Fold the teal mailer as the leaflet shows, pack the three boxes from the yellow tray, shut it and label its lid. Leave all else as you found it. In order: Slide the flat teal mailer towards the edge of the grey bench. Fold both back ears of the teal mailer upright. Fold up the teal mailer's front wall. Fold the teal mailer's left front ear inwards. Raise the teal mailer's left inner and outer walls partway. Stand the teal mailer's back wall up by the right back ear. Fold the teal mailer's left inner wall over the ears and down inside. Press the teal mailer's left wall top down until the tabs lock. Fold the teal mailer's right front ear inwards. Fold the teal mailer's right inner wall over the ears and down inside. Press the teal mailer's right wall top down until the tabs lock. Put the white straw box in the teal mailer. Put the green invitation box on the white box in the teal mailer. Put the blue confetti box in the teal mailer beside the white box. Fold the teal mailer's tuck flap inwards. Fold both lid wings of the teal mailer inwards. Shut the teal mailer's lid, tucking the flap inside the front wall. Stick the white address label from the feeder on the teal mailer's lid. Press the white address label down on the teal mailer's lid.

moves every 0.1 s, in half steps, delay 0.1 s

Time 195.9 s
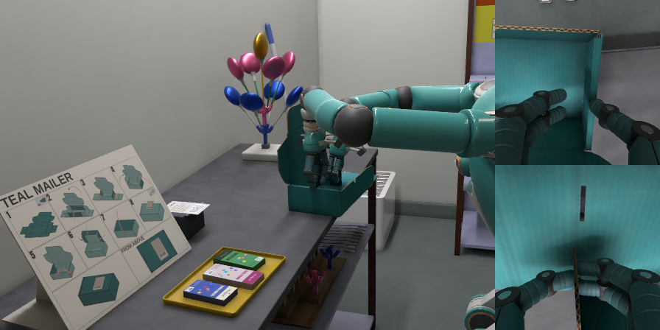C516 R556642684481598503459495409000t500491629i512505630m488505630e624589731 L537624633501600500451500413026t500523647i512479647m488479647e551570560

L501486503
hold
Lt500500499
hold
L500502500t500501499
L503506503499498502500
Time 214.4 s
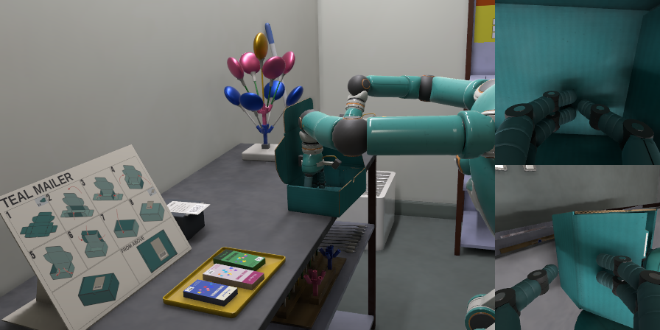C516 R566621682476587456458450424047t500466646i512530646m488530646e644583743 L536643646500600501451501413001t500509643i512491644m488491644e552580572

R479534466533500483500i500507501m500506501
R485540474533500481500m500506501
R489542482533500483500i500501500m500502500
R492542491528500486500t500506499i500494499m500495499
R495538496521500488500t500514497i500487498m500487498
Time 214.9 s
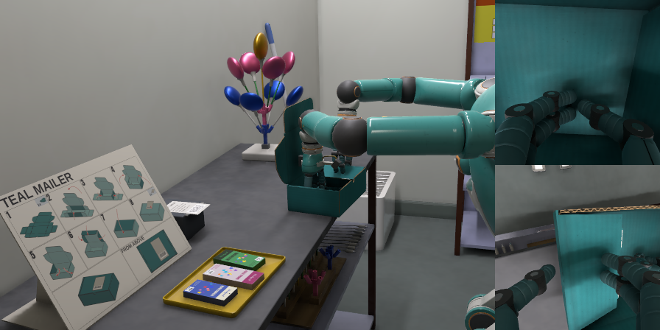C516 R563631676490598483452480414051t500466645i512535647m488534646e626582733 L536643646500600501451501413001t500509643i512491644m488491644e552580572

R498532499513500492500e476498482
R499528502508500494500t500506499i500493499m500493500
R499524502505500497500t500504500i500496500m500496500
R500522500503498499500t500504500i500497500m500496500
R500520500503498497500t500506500i500497500m500495500
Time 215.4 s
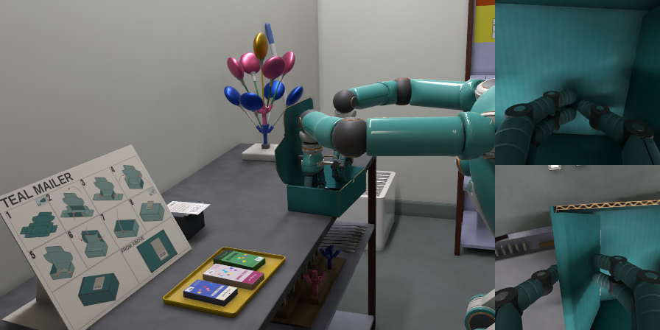C516 R563637676495599491452490413032t500475644i512525646m488524645e622582730 L536643646500600501451501413001t500509643i512491644m488491644e552580572

R499516502503500497500t500507499i500496500m500495500
R499512502503500497500t500508498i500495499m500494499
R501508504503500497500t500509497i500494499m500494499
R501506504505500497500t500510498i500494499m500493499
R501504504505500497500t500509498i500494499m500493499
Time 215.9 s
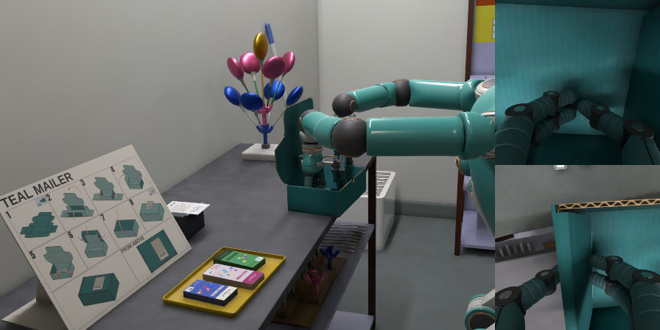C516 R563639677497600496451495413022t500480643i512520645m488520645e621583729 L536643646500600501451501413001t500509643i512491644m488491644e552580572

R501504504501500498500t500509498i500493499m500492499
R503504505496500501500t500510497i500491498m500490498
R502504507491500503500t500511497i500490498m500489497
R502504507491500503500t500512496i500489497m500487496
R502502507492500504500t500513496i500489497m500487496
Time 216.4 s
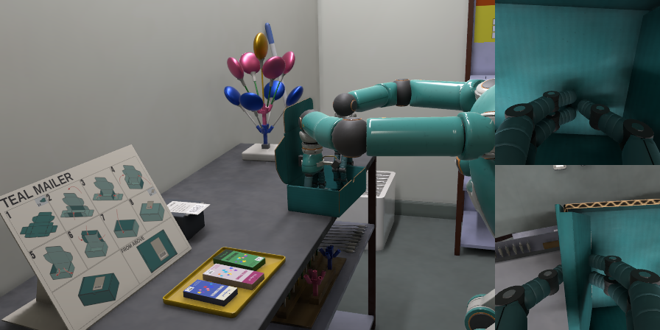C516 R564639678496600492452491413020t500483644i512520646m488519646e623583731 L536643646500600501451501413001t500509643i512491644m488491644e552580572

R504502508492500504500t500513495i500487496m500485495
R504502508491500503500
R504502508491500501500t500513495i500485495m500483494
R503502509493500502500i500484494m500482493
R503500509492500504500t500513494i500483494m500481493
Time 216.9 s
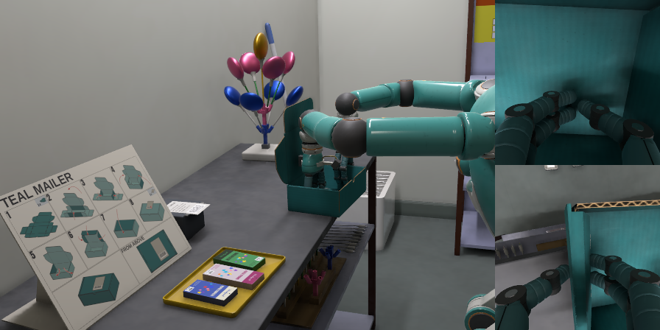C516 R564639678492599485452483414018t500485643i512520647m488520646e627584734 L536643646500600501451501413001t500509642i512491644m488491644e552580572

R505500510492500504500
R505500510492500504500t500515494i500480493m500478492
Rt500515494
Rt500515493i500481492m500479491
R503498505498500499500t500516493i500481492m500479491
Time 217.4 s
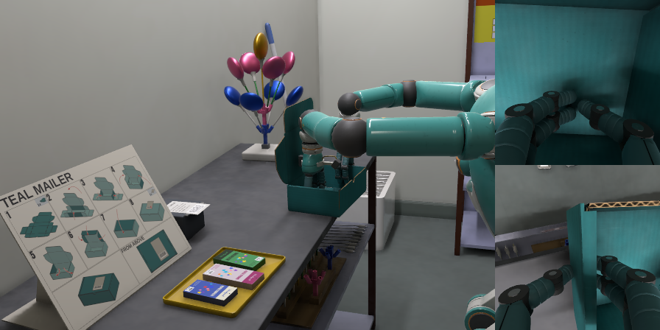C516 R565639679489598481453478415006t500489642i512513645m488513645e630585736 L536643646500600501451501413001t500509642i512491644m488491644e552580572

Rt500517492
Rt500517492i500485494m500483492
R499498502503500497500t500517491i500484493m500482492
R498500499515500492500t500518491i500483493m500480491
R497500497523500488500t500519490i500482492m500479490 L499504496m500495502
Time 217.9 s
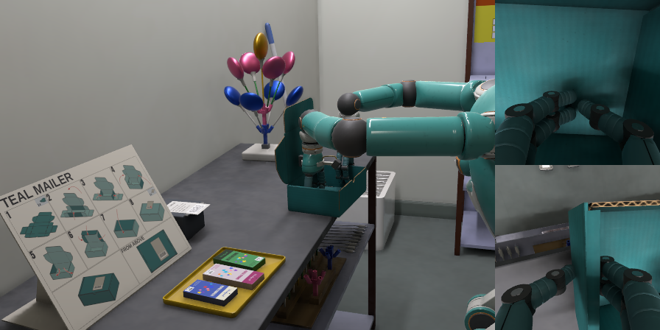C516 R565639679492599486452484414003t500491642i512511645m488511645e627584734 L536643646500600501451501413001t500509642i512491644m488491644e552580572

R497502497526500485500 L499476496t500506503i500495502m500494502
R496504499521500488500t500522488i500482492m500479490 L499446497t500509502i500492502m500492502
R498504499512500495500 L498424499t500507501m500494501
R499504502t500524486i500482492m500479490 L500424500t500507501i500493501m500493501
R494504505 L498426499i500495500m500495500
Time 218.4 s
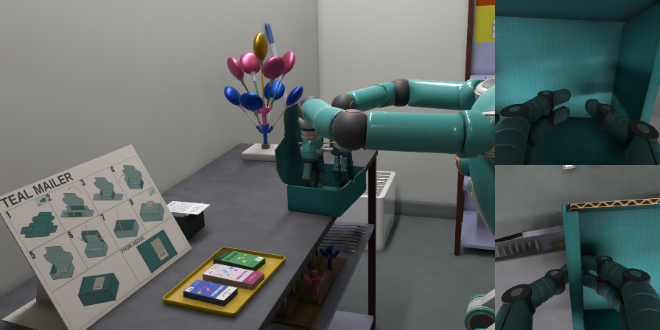C516 R564639679500600500452500412003t500490643i512510644m488510644e620582728 L536629645500600501451501413020t500519645i512483647m488482647e552574572

R486504510498496499500t500526485i500481491m500478489 L495434490t500505500i500494500m500494500e504460495
R477504514498492499500 L491448474
R470504516500492500500 L486464458t500505500i500495500m500495500
R465504518500492500500 L483480442
R462504520500490500500 L479488433t500505500i500495500m500495500
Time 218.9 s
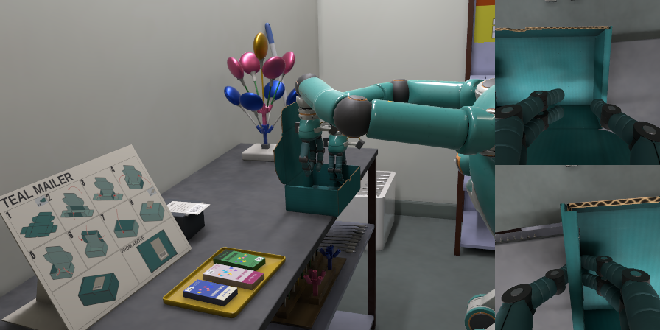C516 R558639682500600500457500410003t500490643i512510644m488510644e618583726 L534616636500600501451501413033t500526646i512475647m488475647e552567564

R463504518500490500500 L478492430
R471504514500492500500 L476492430t500505500i500495500m500495500
R480504510 L477492428
R487504507499498502500 L483494442e507490452
R492504504 L492498472
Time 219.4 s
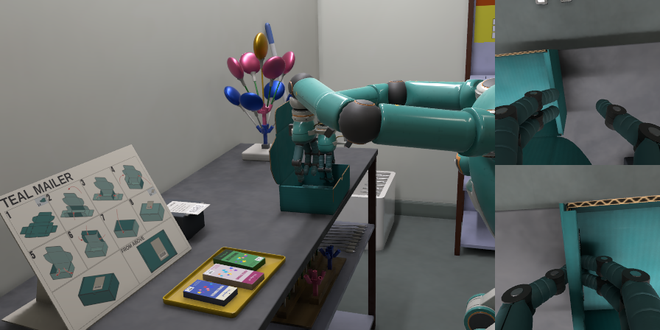C516 R552639685501600500463500407003t500490643i512510644m488510644e616583724 L528614617500600501451501413044t500531646i512470647m488470647e553566548

L497500495
R497504503500500500500
hold
hold
B503502500
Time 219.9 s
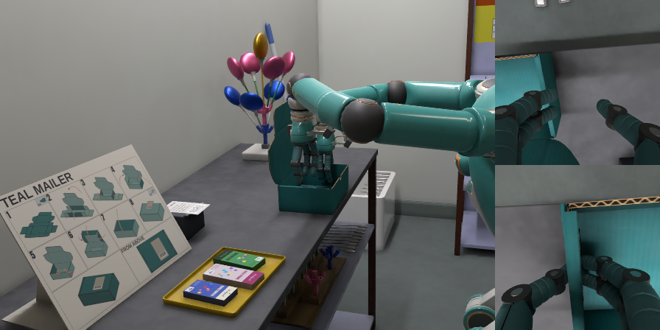C516 R552639686500600500463500407003t500490643i512510644m488510644e615583723 L528614617501600501451501413045t500531646i512470647m488470647e553565547

B512508500
B524516500
R492506498 B533522501
B534523501
B526518501
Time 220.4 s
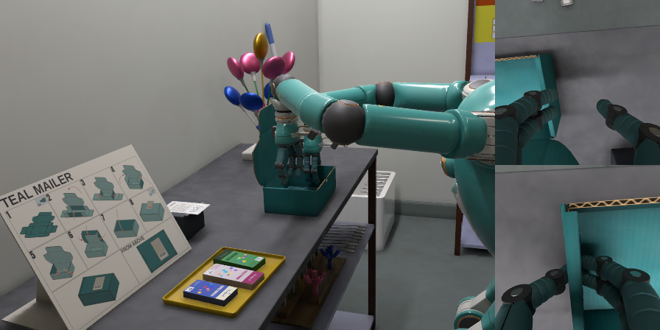C516 R536639682500600500464500407003t500490643i512510644m488510644e600583720 L512614613501600501451501413045t500531646i512470647m488470647e538565544

B513509500
hold
hold
hold
hold
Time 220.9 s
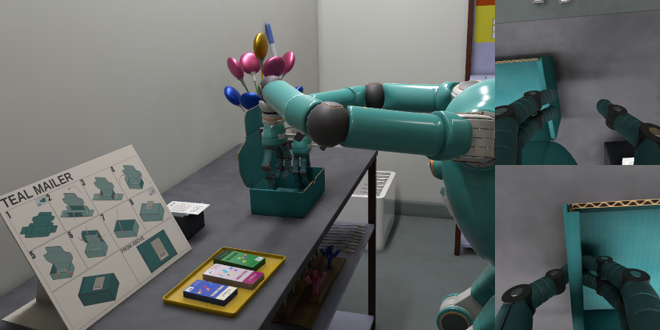C516 R532639681500600500463500407003t500490643i512510644m488510644e596583719 L509614613500600501451501413045t500531646i512470647m488470647e535565543

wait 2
R500500500t500523487i500484493m500481490
Rt500510496i500493498m500491497
Rt500499500i500501500m500501500
Rt500498500i500502500m500502500
Rt500497500i500503500m500503500
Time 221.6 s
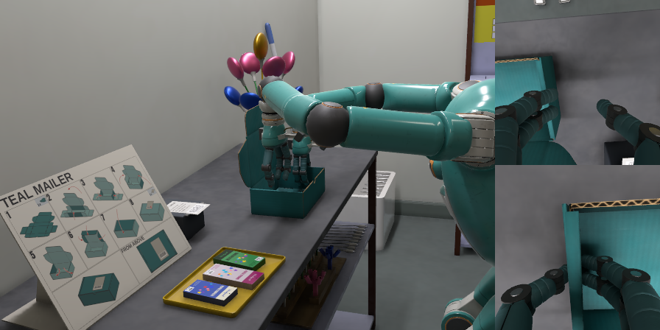C516 R532639681500600500463500407007t500487644i512512645m488511645e596583719 L509614612501600501451501413045t500531646i512470647m488470647e534565543

Rt500497500i500503500m500503500
hold
Ri500502500m500502500
Rt500497501i500503501m500503501
Rt500497501i500504501m500504501
R500498500t500496501
R500476500m500503501
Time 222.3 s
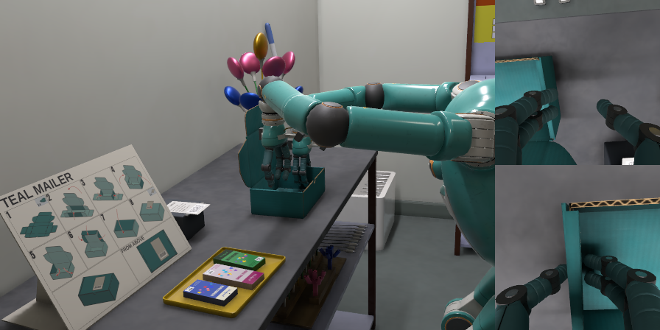C516 R532639681500600500463500407017t500482645i512517646m488517646e596583719 L509614612501600501451501413045t500531646i512470647m488470647e534565543

R500446500t500496501i500504501m500504501
R500426500
R497420497t500498500
R484442484
R469474471
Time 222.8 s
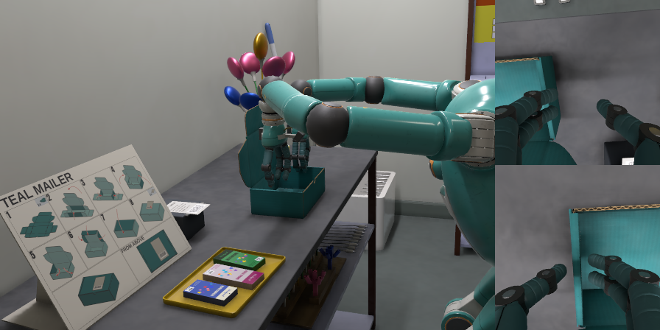C516 R532623681500600500463500407025t500478646i512521647m488520647e595575717 L509614612501600501451501413045t500531646i512470647m488470647e534565543

R474496477
R488500490502500501500
hold
hold
hold
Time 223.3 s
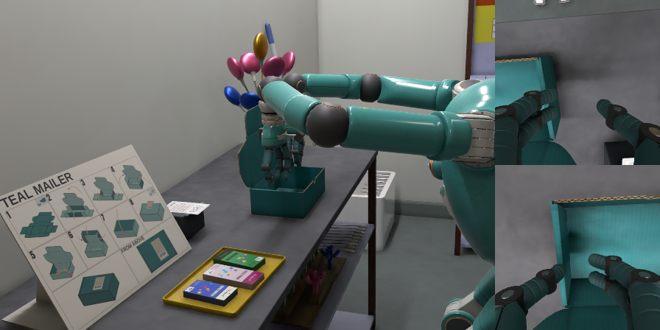C516 R528621677500600500464500407025t500478645i512521647m488521647e591575713 L509614613501600501451501413045t500531646i512470647m488470647e534565543

R500502500
hold
R502502501
R502500501
hold
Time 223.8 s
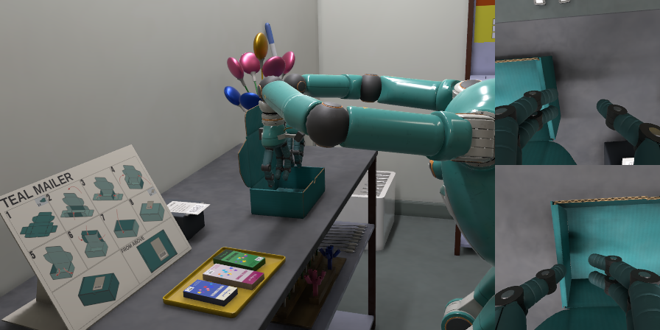C516 R528621677500600500463500407025t500478645i512521647m488521647e592575713 L509614612501600501451501413045t500531646i512470647m488470647e534565543

hold
R499508497 L489504467
R499516496 L479510433t500503500i500497500m500497500
R500524494500502500500 L473514414
R501526498 L469512406i500498500m500498500
R500526500498500499500 L469512406
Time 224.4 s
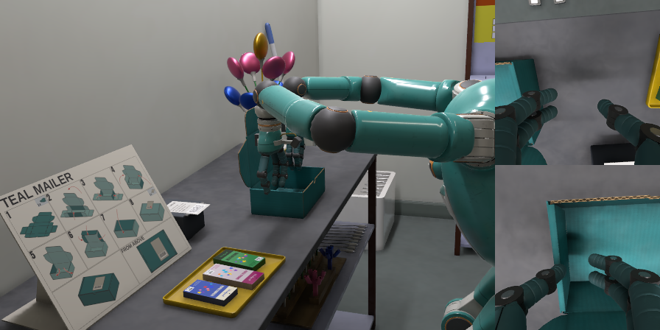C516 R528624676500600501463500407025t500479645i512521647m488521647e592576713 L504616598500600501451501413049t500534646i512467647m488467647e538567529

R500532500t500499501e501508503 L467514406t500503500i500497500m500497500e526498439
R501534498t500498502 L466516408e526498445
R501536498t500497503 L467516406e527500448
L467516406e525500455
Rt500496504 L466514408t500503500i500496500m500496500e525496460
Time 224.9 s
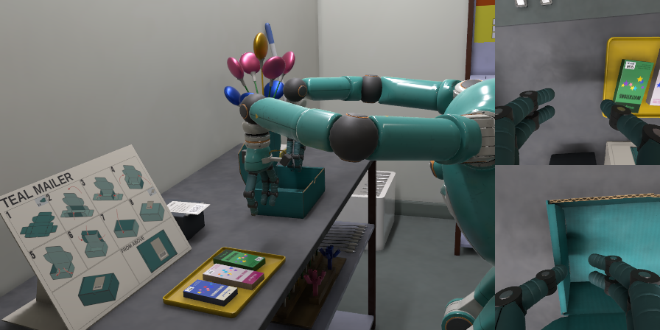C516 R528624677499600501463501407024t500480643i512521647m488521647e591576713 L496620571500600501451501413054t500536646i512465647m488465647e545567514

R501538498 L466514408497502501500t500503500i500497500m500497500e524500464
R501542498 L466514408e523502467
Rt500495504 L465514405
R501538498 L464514407t500503500i500497500m500497500
R500510500t500494504 L468514416t500503500
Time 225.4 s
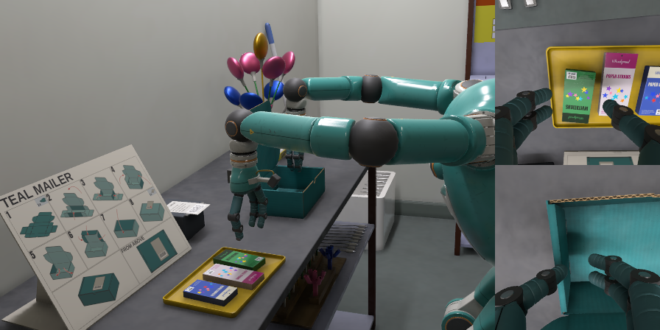C516 R528624676499600502463502407024t500480644i512521647m488521647e591575713 L487623545500600500451500413060t500539646i512462647m488462647e551567506

R500482500t500494504 L472510428
R500478500 L484504457
Rt500499500 L498500487i500499500m500499500
Rt500503498
R500500500
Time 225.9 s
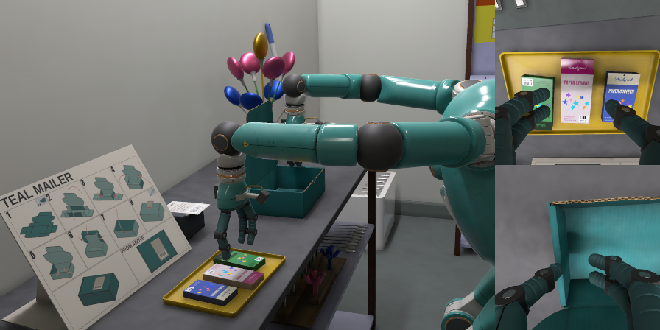C516 R528621676500600500463500407029t500475648i512521647m488521647e592574713 L483625532500600500451500413065t500542646i512460647m488460647e552568504

Rt500503498
hold
hold
R500500500
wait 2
R510476522492500504500t500497500i500502500m500503500 L491528503t500497500i500502500m500502500
R520456542483500507500t500496500i500504500m500504500 L482558505t500491499i500507499m500507499
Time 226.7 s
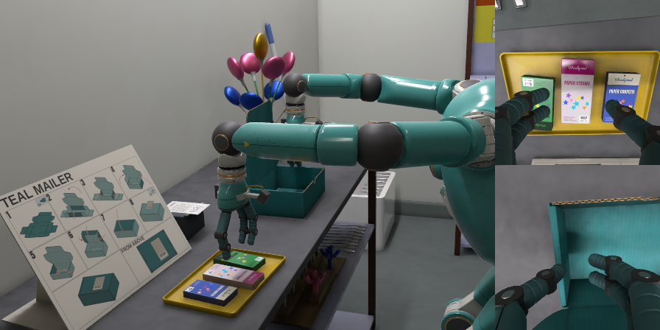C516 R528620676500600499463499407026t500478646i512521647m488521647e593574715 L482626533499600500451500413065t500542646i512459647m488459647e551569505

R524464550479500508500t500495500i500505500m500505500 L484570505t500496500i500503500m500503500
R525480546479500508500 L491570503t500501500i500501500m500501500
R529486547479500508500t500496500i500504500m500504500 L497556501i500498500m500498500e492514504
R532488550479500508500t500497500i500504500m500504500e562506551 L500536500500500500500e496506505
R533490554477500507500t500495500i500505500m500505500e565504548 L501514498t500501500i500499500m500499500
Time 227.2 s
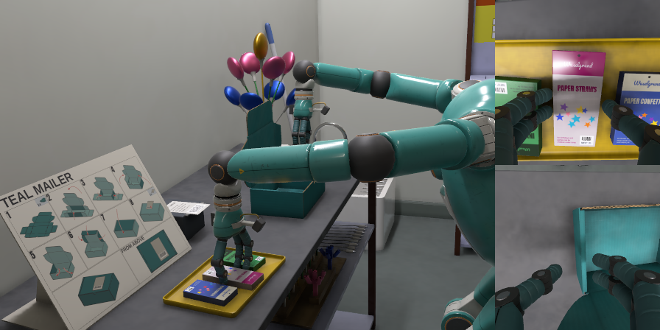C516 R535612689491598480464478409037t500472646i512527647m488527647e609575730 L479642534500600500451500413059t500539645i512463646m488463646e548574507

R533490556477500507500 L501510498
R531492554479498508500t500495500i500504500m500504500 Li500499501
R529490549481498507500t500497500m500503500 Li500498501m500498501
R518494531489500503500
hold
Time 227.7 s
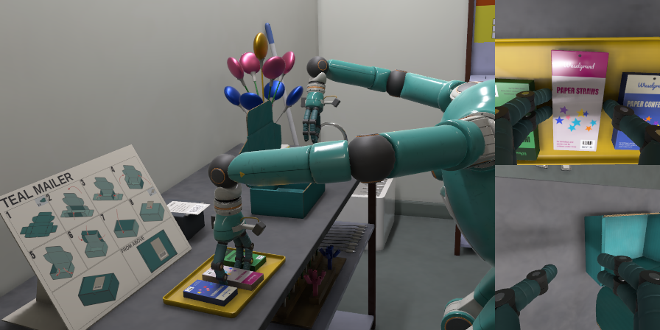C516 R544609703485591461467458415049t500466646i512532647m488532647e624577739 L479643534500600501451501413060t500539645i512462646m488462646e548575507

Li500498501m500498501
hold
Li500498501m500498501
hold
R498502499 Li500497501m500497501
hold
R498502499
hold
Li500497501m500497501
hold
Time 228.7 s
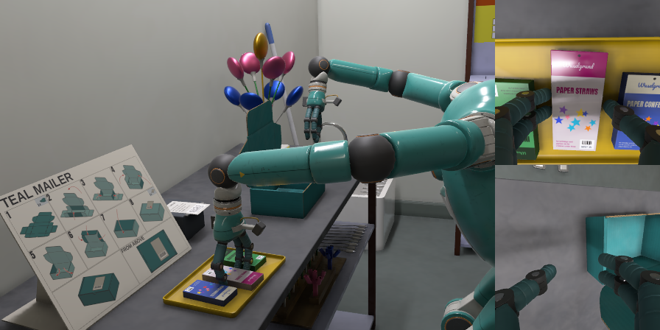C516 R544609704485591461467458416049t500466646i512532647m488533647e623577739 L479642533500600501451501413060t500539645i512462647m488462647e548575507

L502510501t500495500i500504500m500504500
L502508501i500505500m500505500
Lt500495500i500505500m500505500
L501506498t500495500i500505500m500505500
R498500499 L499504497t500499500i500505500m500505500
L499502497t500499500i500501500m500501500
L499486497t500496499i500503500m500503500
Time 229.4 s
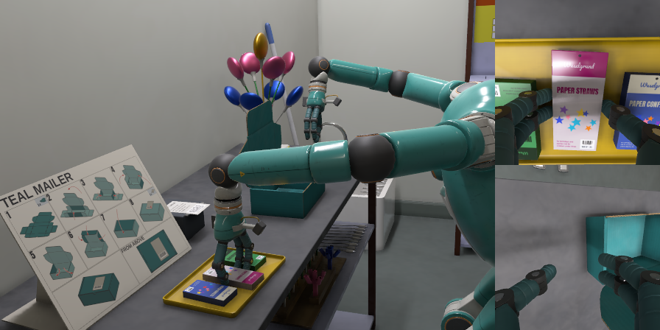C516 R544609704485591461467458416049t500466646i512532647m488533647e623577739 L479642534500600501451501413053t500536646i512465647m488465646e548575507

L499460497t500491498i500505499m500505499
L505438516t500490498i500506499m500506499
L515432545
L523444572498502499500t500491499i500507499m500507499e496474513
L528466591499506497500
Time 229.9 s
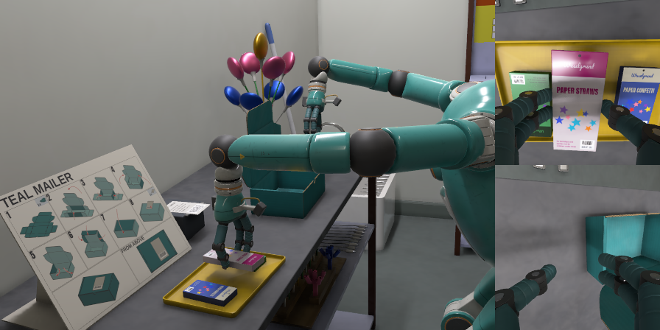C516 R544609704485591461467458416049t500466646i512532647m488533647e623576739 L481630540500600500451500413051t500534645i512465646m488465646e549569508

L531482602501508498500
L533488603500506500500
L535486603502506501500
L535486603502506501500
L533488603500506500500e472498548
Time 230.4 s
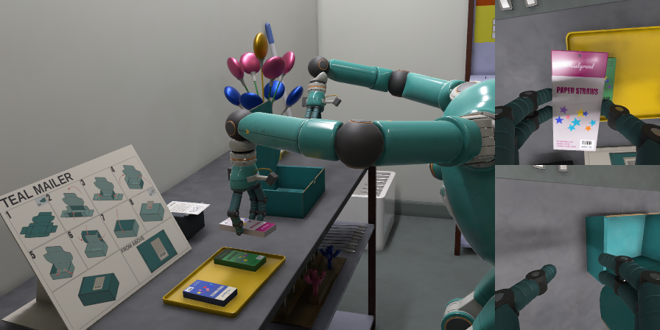C516 R544609704485591461467458416049t500466646i512532647m488533647e623576739 L491624568500600500445500416051t500534645i512465646m488466646e543569517

L531488602501506498500e472494554
L533488603501506498500e476496557
L533488603500504500500e476498562
L533486603502504501500e476498570
L535490601503506499500e479500573
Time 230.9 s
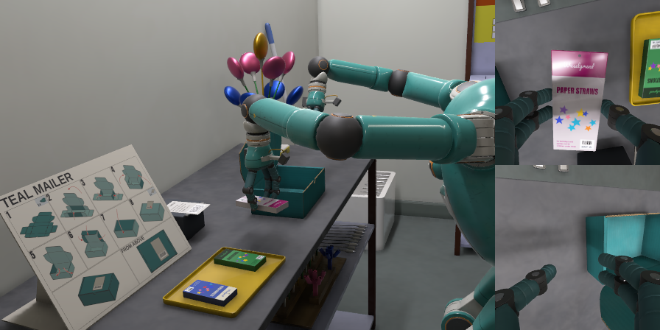C516 R544609704485591461467458416049t500466646i512532647m488533647e623577739 L500621596500600500441500419051t500534645i512465646m488466646e536568534

L535490601500502500500e485496575
L535492603500494500500
L539500602500488500500
L540502601502486501500
L540500601502484501500
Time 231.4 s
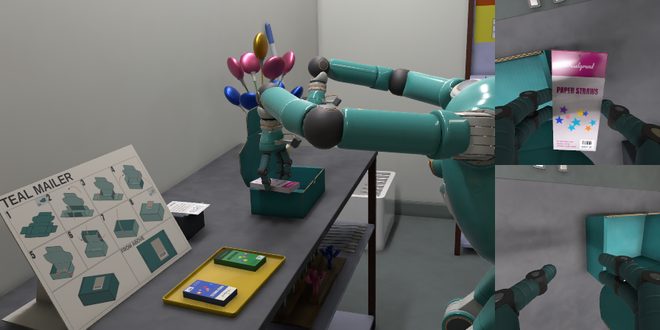C516 R544610704485591461467458416049t500466646i512532647m488533647e624576739 L510619624500600499444500417051t500534645i512465646m488466646e533568556

L540500601500484500500e507496590
L540502601500484500500e514494590
L540502601502484501500e519496594
L538500598502486501500
L535500589500486500500
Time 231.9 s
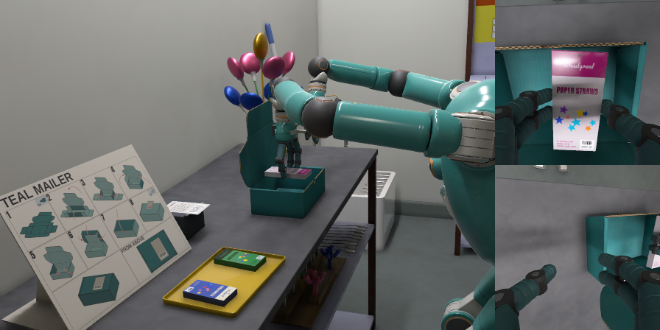C516 R544609704485591461467458416049t500466646i512532647m488533647e623576739 L521620652501600500458500409051t500534645i512465646m488466646e537568582

L526500563500490500500
L512500529
L503502505502498501500
hold
hold
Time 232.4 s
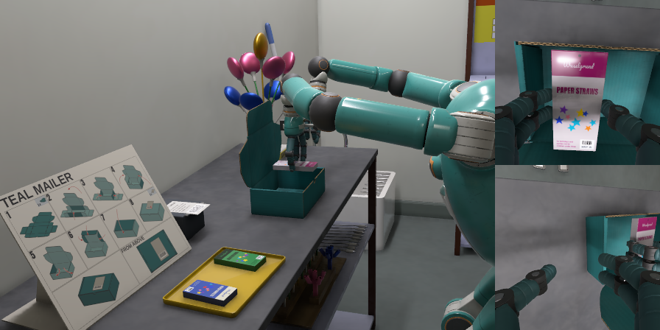C516 R544609704485591461467458416049t500466646i512532647m488533647e623576739 L526620663501600500464500407051t500534645i512465646m488466646e541568591

L496526501499502502500
L494554500
L491572501501502503500
L491574501e496534499
L491564501e499530504
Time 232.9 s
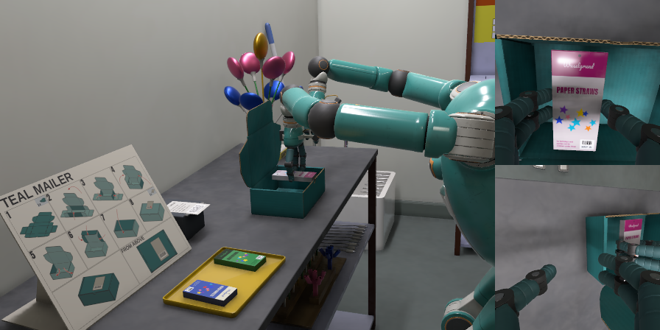C516 R544609704485591461467458416049t500466646i512532647m488533647e623576739 L524632663499600500463500407051t500534645i512465646m488466646e540575590

L493550502e501524504
L497536503
L497520501500500500500
L498510499
hold
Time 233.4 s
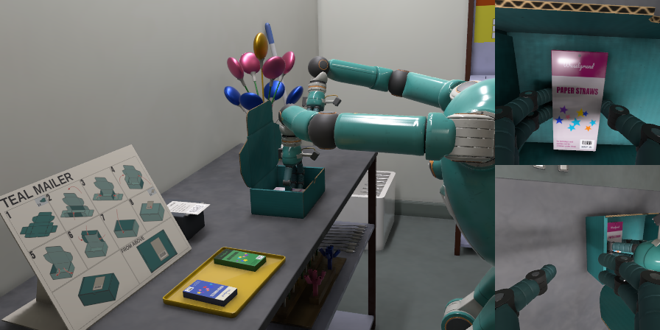C516 R544609704485591461467458416049t500466646i512532647m488533647e623576739 L522643664499600500463500407051t500534645i512465646m488466646e540580591

hold
L500500500
hold
Lt500496500i500504500m500504500
Lt500499500i500500501m500501500
L500502500t500501500i500498500m500498500
Lt500502500i500497500m500497500
Lt500503500i500495500m500496500
Lt500507500i500493500m500494500
Li500492500
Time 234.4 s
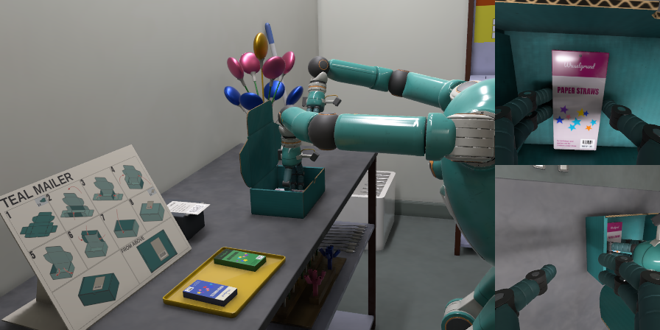C516 R544609704485591461467458416049t500466646i512532647m488533647e623576739 L522643664499600500463500407059t500538646i512463646m488462647e540580591

Lt500504500i500492500m500496500
Li500494500m500497500
Li500495500m500497500
hold
hold
L500482500i500499501
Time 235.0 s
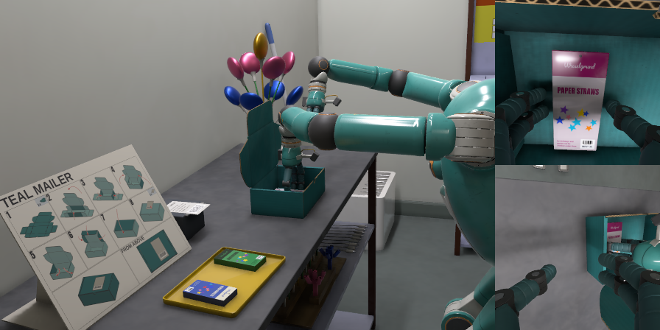C516 R544609704485591461467458416049t500466646i512532647m488533647e623576739 L522643664499600500463500407068t500542646i512455646m488458646e540580591

L502450501498502499500i500500501
L504420499500504500500i500504500m500501500
L505404497m500502500
L498410480500504500500i500504500
L484432451498504499500i500502500e487458454
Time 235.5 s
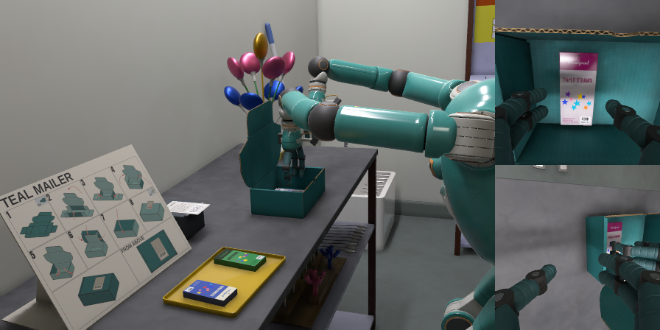C516 R544609704485591461467458416049t500466646i512532647m488533647e623576739 L523625663499600501460500408067t500542646i512458647m488458646e540570589

L473458426498504499500
L467482412500504500500
L465494405501504498500
L463498404499504497500
L463498404498504499500e489498415
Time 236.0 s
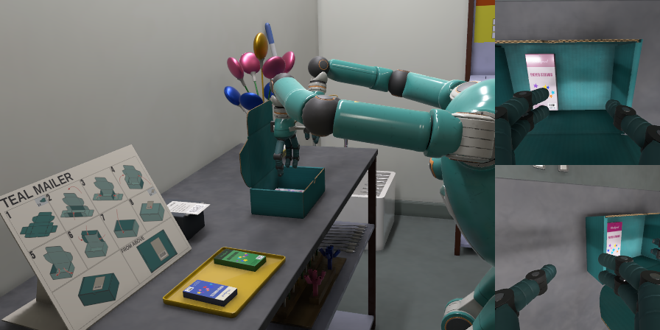C516 R544609704485591461467458416049t500466646i512532647m488533647e623576739 L515617641499600501457500410066t500542646i512459647m488458646e534567567

L462500406500504500500e494496418
L463500404e499498418
L465498405500504500500e504498422
L467508404e506504427
L467504406498504499500e513498426
